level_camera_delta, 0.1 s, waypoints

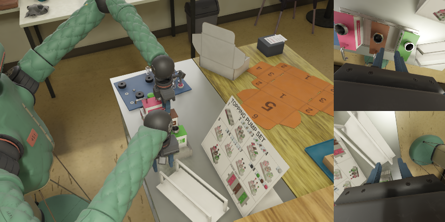R -66 880 676, 0 100 0, -95 0 -32, 46. L -56 884 982, 0 100 0, 35 0 -94, 29. Camera 1082, -4 68 74, 100 6 0

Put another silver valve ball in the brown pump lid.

R501501500500500501500 L452504593500501500500
